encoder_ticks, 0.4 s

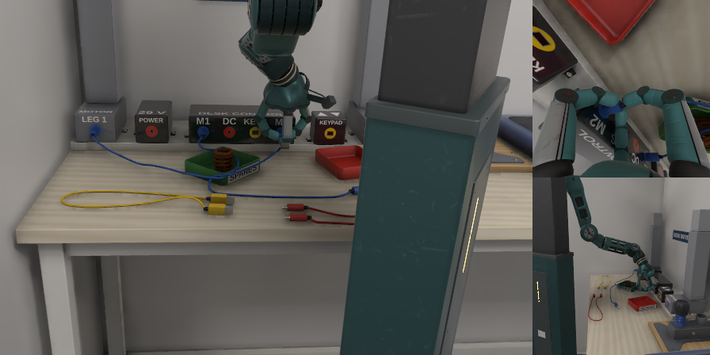R joints 55 8 68 -46 -52 -93, 264 -369 813, 12 -18 -98, 45 89 -11, 11, tips 0 -13 135, 10 6 135, -13 8 135. Torso joints 826. Base. Camera -233 637 1189, 43 -82 -38, -88 -48 4
2670,2139,2821,1523,1454,989,11,0,-13,135,10,6,135,-13,8,135,826,0,0,2048

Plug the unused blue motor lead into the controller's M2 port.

2672,2191,2762,1519,1461,1000,7,0,7,119,-13,-7,109,13,-7,109,826,0,0,2048
